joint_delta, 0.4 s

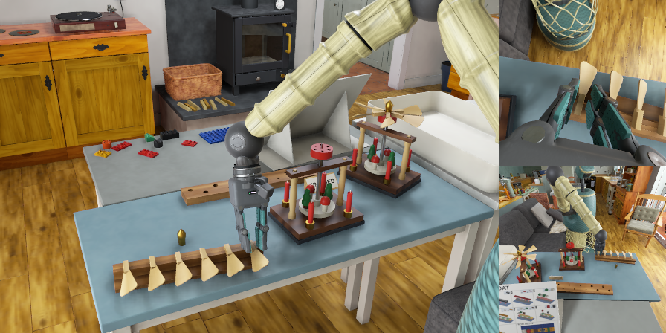R joints 137 19 20 105 -17 -53 -126, 672 -154 58, -28 20 -94, 58 81 0, 23. Torso joints 476. Base. Camera 126 570 705, 55 -71 -45, -79 -62 1

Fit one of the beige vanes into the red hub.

R500500500501500500500477 B500500500
